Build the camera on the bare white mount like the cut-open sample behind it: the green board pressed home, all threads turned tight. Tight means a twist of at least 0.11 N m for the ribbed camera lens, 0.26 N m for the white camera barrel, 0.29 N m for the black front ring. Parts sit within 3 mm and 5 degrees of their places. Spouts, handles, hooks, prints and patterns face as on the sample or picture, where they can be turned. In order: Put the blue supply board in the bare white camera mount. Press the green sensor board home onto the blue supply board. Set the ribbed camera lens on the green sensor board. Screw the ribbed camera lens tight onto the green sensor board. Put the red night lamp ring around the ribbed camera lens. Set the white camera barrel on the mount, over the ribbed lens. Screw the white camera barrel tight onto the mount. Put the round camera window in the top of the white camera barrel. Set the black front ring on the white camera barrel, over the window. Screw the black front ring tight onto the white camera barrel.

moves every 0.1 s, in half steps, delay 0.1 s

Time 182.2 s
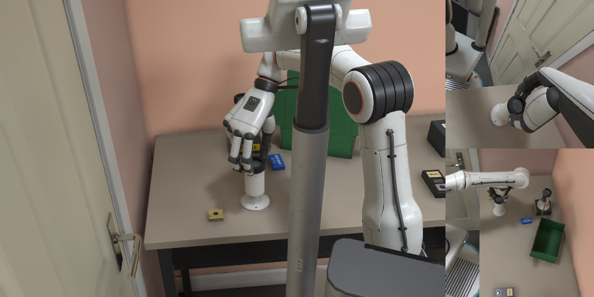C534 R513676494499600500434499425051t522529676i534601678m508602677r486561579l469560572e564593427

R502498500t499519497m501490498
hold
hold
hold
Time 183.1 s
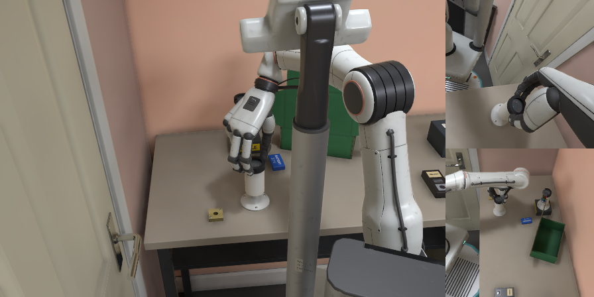C534 R513676494500600499430499428051t522529677i534601678m509602677r486561579l469560572e564593427

R504500500502558500500
R504500500502566500500
R504500500504568500500
R504500500504568498500
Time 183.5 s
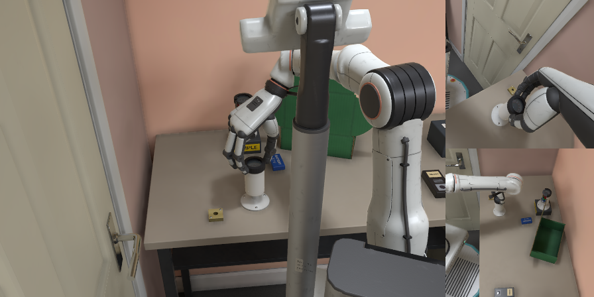C534 R513676494500600499406500465051t521529677i534601678m509602677r486561579l469560572e568590417

R504498500504568498500
R504498502504570500500
R504500500504568500500
R504500500504568498500
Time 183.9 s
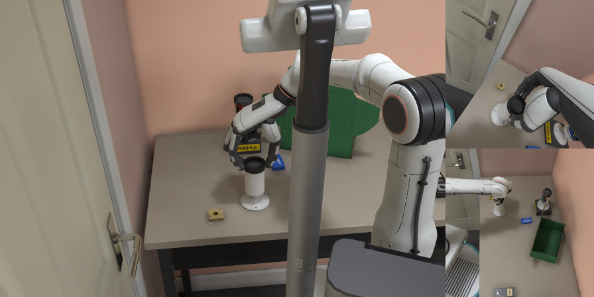C534 R513676494500600499401500517051t522529677i534601678m509602677r486561579l469560572e573588401

R506500500502568498500
R506498500502570498500
R506498500504566498500
R504500500504560498500
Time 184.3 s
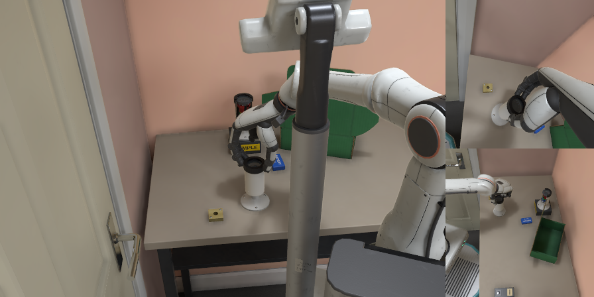C534 R513676494500600499422501563051t522529677i534601678m510602677r486561579l469560572e578589386

R504500500502556498500
R504500500502554498500
R504502498502554498500
R502502498500556498500
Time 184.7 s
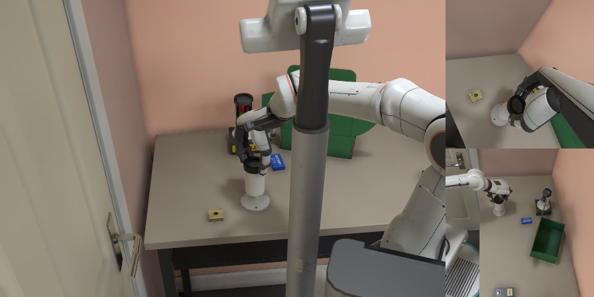C534 R513676494500600500455500590051t522529677i534601678m510602677r486561579l469560572e583590380

R502502498500560498500
R502504498500564498500
R502504498500568498500
R504502498498570500500
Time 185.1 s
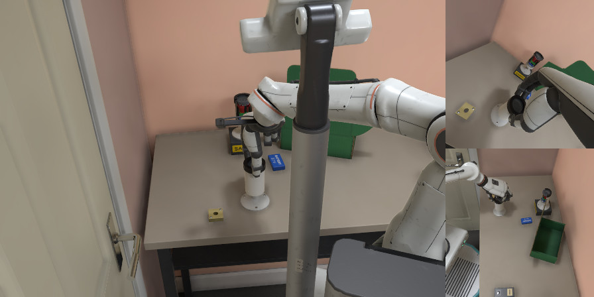C534 R514676494500600501501499600051t521529677i534601678m510602677r486561579l469560572e585590384

R504504498498568500500
R502504498498568498500
R502504498498568498500
R502506498496570500500
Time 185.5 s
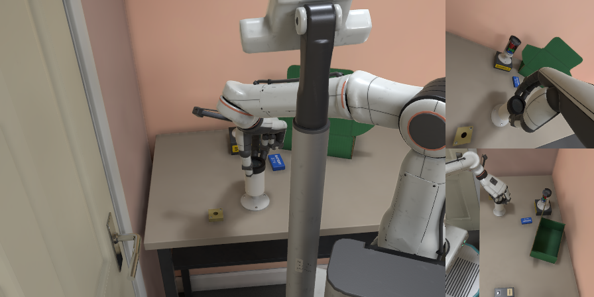C534 R514676495499600502550499586051t521529677i534601678m510602677r486561579l469560572e577588394

R504506498496570500500t502520496m500491498
R502504496496568498500
R502504496496568500500
R502506496498570500500
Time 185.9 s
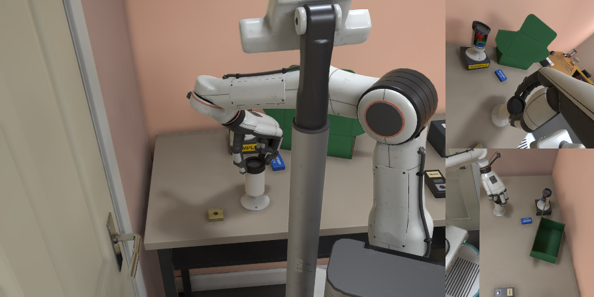C534 R514676495500600502586499550051t521528677i534600678m510601677r486561579l469560572e565589405

R502506496498570500500
R502506498496570500500
R502506496496568502500
R502504496498568502500
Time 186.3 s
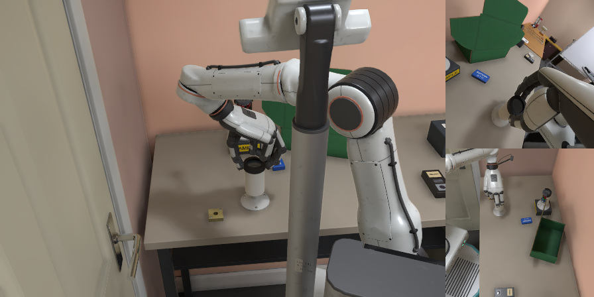C534 R514676494501600502600499501051t521528677i534600678m510601677r486561579l469560572e553592417

R502504496498570502500
R502506498498570502500
R502504498498570504500
R502504496498568504500
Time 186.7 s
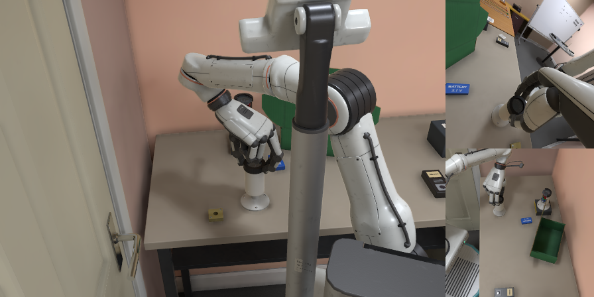C534 R514676494501600502587500450051t521528677i534600678m510601677r486561579l469560572e548597427

R500504498498562504500t501510498i499496499m500496499
R500502498498552502500t500501500i500501500m500500501
R500502498498534502500t500499500i500501500m500501500
R500502496500512504500t501499500i500502500m500502500
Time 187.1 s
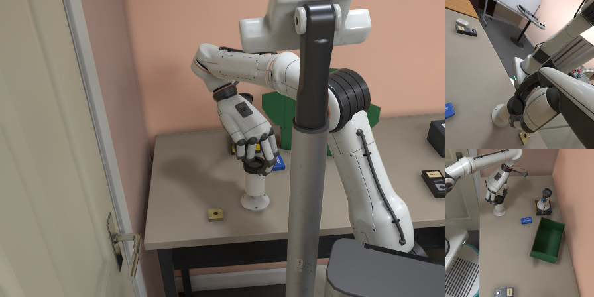C534 R514676494502600501559499419053t520527677i534601678m510602677r486561579l469560572e548600434

R500502496500496504500t501499500i500502500m500502500
R500500496500494502500t501498500i500503500m500503500
R500498498500486502500t500495500i500508500m500507500r500500504l501497503
R502498498498472502500t500495500r500498505l500498504
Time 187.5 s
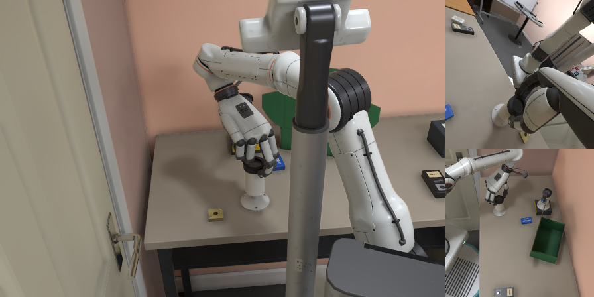C534 R514677494501600501560500420058t521524677i534604678m510605677r486561579l469560572e548600434

R502496496498456500500t500498500m499504501r500497510l501497508
R502494498500442500500l501499505
R500494498502434500500r500500505
R500496498500432500500r500500503l501500502
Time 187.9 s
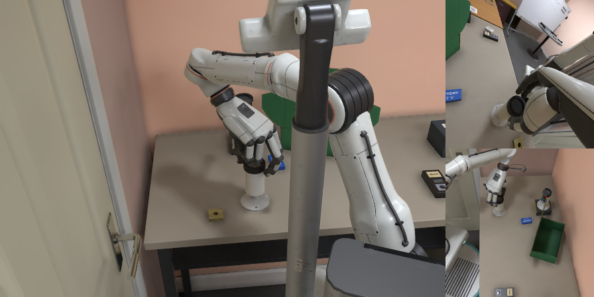C534 R514676494500600500584500446067t521521677i534610678m509610678r486558589l469556580e548598430

R502498498500432498500t500501500r500500503l500500502
R502498500500432498500l500500502
R500496500502434500500r500499502l500500503
R500496500502434500500
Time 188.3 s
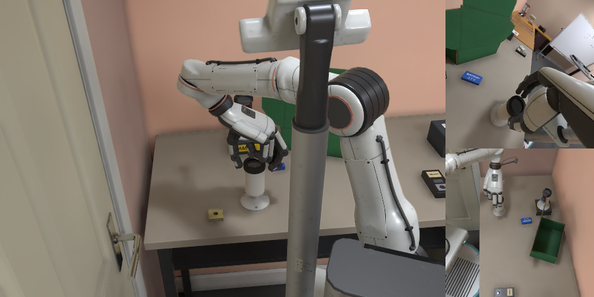C534 R514676494500600500600500496067t521522677i534610678m509610678r486558592l469556582e551594420

R502498498500434500500
R502498500500432500500l501499501
R502498500502432500500
R502498498502434500500
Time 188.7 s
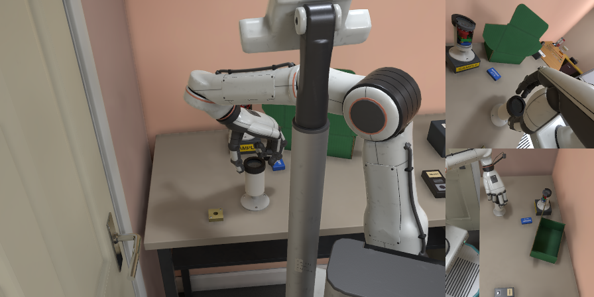C534 R514676495501600500589500545067t521522677i534610678m509610678r486557593l470556585e560590410

R502498498500432502500
R500496500500432502500
R502496500502434502500
R502498500502434502500m500501500
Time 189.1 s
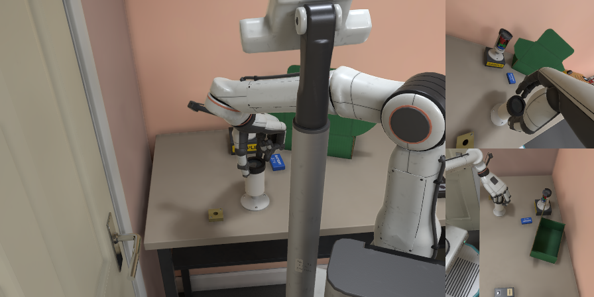C534 R514676495501600499555500584067t521522677i534610678m509610678r486557594l470555585e572588399

R502498500500432502500
R502498500500432502500
R502498500502432502500
R504498500502434504500
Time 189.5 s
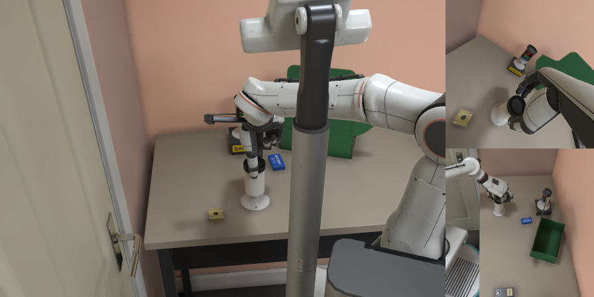C534 R514677495502600499505501600067t521522677i534610678m509611678r486557594l470555585e582589389

R504498500500436504500
R504496500500440502500
R504496500500444502500
R504498502500448504500
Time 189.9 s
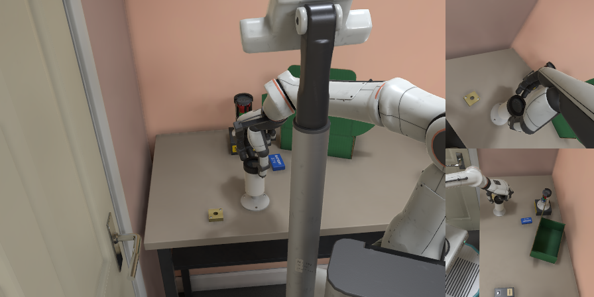C534 R514677494502600500458501591067t521522677i534610678m509611678r486557594l470555585e584590382

R504500502500450504500
R502500500500448504500
R502498500498442502500
R502498500498436502500
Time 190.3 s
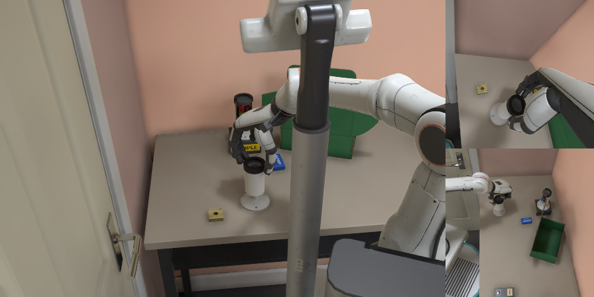C534 R514677495501600501426500567067t521522677i534610678m509611678r486557594l470555585e580589383

R500500500498432502500
R500500500496430502500
R500500500496432502500
R500500500496432502500
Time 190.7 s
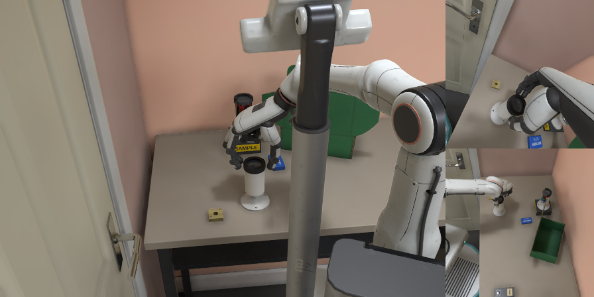C534 R513677495501600502402501521067t521522677i534610678m509611678r486557594l470555585e575588394

R502500498496434502500
R502500498496432502500
R500500498496432500500
R500500498496434498500
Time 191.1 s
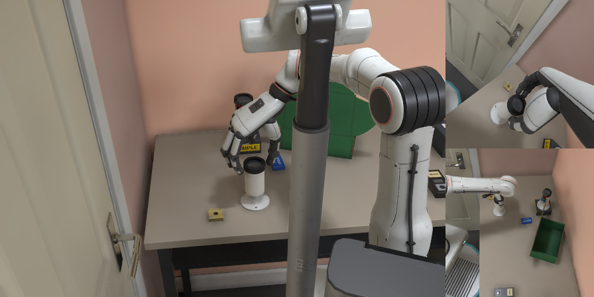C534 R513677494500600502404501471067t521522677i534610678m509611678r486557594l470555585e570589410

R502500498494434498500
R502498498494442500500
R500498498496454500500
R500498498498472498500
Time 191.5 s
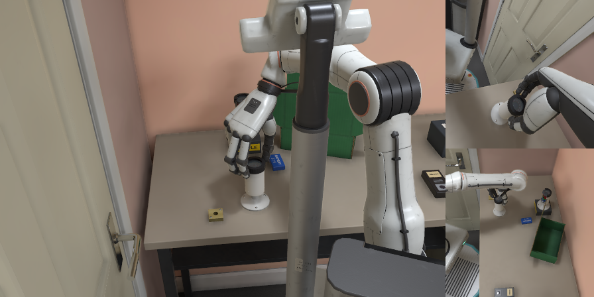C534 R513677494499600502428501431067t521522677i534610678m509611678r486557594l470555585e565592423

hold
hold
hold
R502498498498502500500t500505500i500496501m500495500
